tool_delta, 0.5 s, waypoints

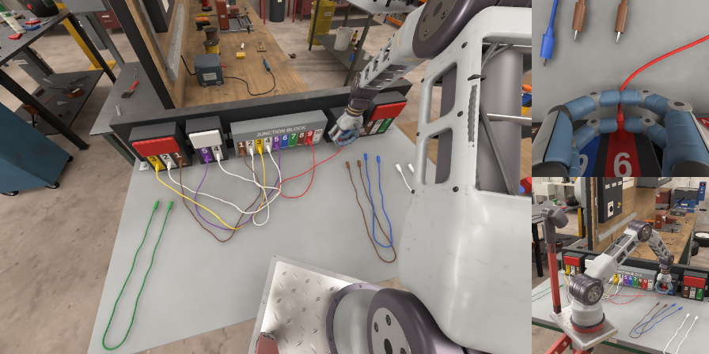R 332 559 576, 0 100 -4, -98 -1 -19, 0, tips 19 -6 131, 18 6 131, -18 11 129, -18 -10 129. Base. Head 16 55. Camera 594, 0 82 57, 100 0 0

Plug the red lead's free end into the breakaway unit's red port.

R500500499500499500501t500519485i500472476m500474481r500526480 B500500500
